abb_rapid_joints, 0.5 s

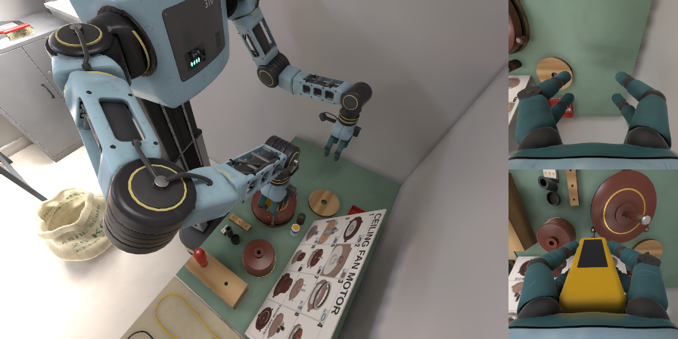R joints 79 38 -114 111 69 -65 0, 374 -125 974, 0 0 -100, 19 98 0, 35, tips 18 -26 130, 19 25 130, -19 25 131, -19 -25 130. L joints 20 10 -19 84 15 -100 -83, 485 189 952, 0 0 -100, 18 98 0, 60, tips 18 38 131, 19 -39 131, -19 -38 131, -19 38 131. Torso joints 902. Base. Camera 475 -452 1583, -28 54 -79, 90 43 -2
T_ROB_R: MoveAbsJ [78.7,38.5,-114.0,111.0,68.7,-65.0,0.4], vmax, fine, tool0;
T_ROB_R: g_MoveTo 35.0;
T_ROB_R: Set_thumb [18.4,-25.8,130.2];
T_ROB_R: Set_index [18.6,25.4,130.5];
T_ROB_R: Set_middle [-18.6,25.1,130.6];
T_ROB_R: Set_ring [-18.6,-24.6,130.5];
T_ROB_L: MoveAbsJ [20.4,9.5,-18.6,84.1,15.0,-100.3,-82.9], vmax, fine, tool0;
T_ROB_L: g_MoveTo 60.4;
T_ROB_L: Set_thumb [18.5,38.1,131.4];
T_ROB_L: Set_index [18.6,-38.5,131.1];
T_ROB_L: Set_middle [-18.6,-38.0,131.0];
T_ROB_L: Set_ring [-18.6,37.6,131.1];
Set_torso [901.6];
Set_base [0.0,0.0,0.0];

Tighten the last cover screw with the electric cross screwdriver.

T_ROB_R: MoveAbsJ [78.3,38.3,-114.1,110.6,68.5,-64.8,0.9], vmax, fine, tool0;
T_ROB_R: g_MoveTo 20.4;
T_ROB_R: Set_thumb [18.0,0.3,120.9];
T_ROB_R: Set_index [19.6,-14.5,109.5];
T_ROB_R: Set_middle [-17.6,-15.0,108.7];
T_ROB_R: Set_ring [-17.6,14.4,109.5];
T_ROB_L: MoveAbsJ [20.5,9.5,-18.6,84.0,15.0,-100.4,-82.9], vmax, fine, tool0;
T_ROB_L: g_MoveTo 60.0;
T_ROB_L: Set_thumb [18.5,37.9,131.4];
T_ROB_L: Set_index [18.6,-38.2,131.1];
T_ROB_L: Set_middle [-18.6,-37.2,131.0];
T_ROB_L: Set_ring [-18.6,37.1,130.6];
Set_base [0.1,0.0,0.0];
